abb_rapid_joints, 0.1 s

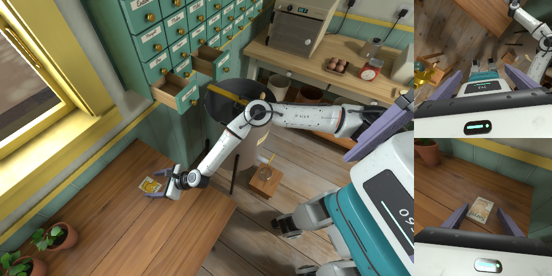R joints 86 28 -125 63 -148 43 105, 750 -338 18, 76 -30 -57, -37 -93 0, 86. L joints 158 -3 -108 53 -22 115 -118, 304 -26 531, 0 0 -100, 0 -100 0, 128. Torso joints 378. Camera 551 14 802, -8 -57 -82, -98 18 -3
T_ROB_R: MoveAbsJ [85.9,28.4,-124.9,63.2,-148.3,43.1,105.2], vmax, fine, tool0;
T_ROB_R: g_MoveTo 86.3;
T_ROB_L: MoveAbsJ [157.9,-3.5,-107.5,52.9,-22.1,115.0,-118.4], vmax, fine, tool0;
T_ROB_L: g_MoveTo 128.0;
Set_torso [378.1];

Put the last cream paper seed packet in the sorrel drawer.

T_ROB_R: MoveAbsJ [85.8,27.2,-124.5,62.7,-147.2,45.5,105.6], vmax, fine, tool0;
T_ROB_L: MoveAbsJ [157.9,-3.4,-107.6,53.0,-22.1,114.9,-118.4], vmax, fine, tool0;
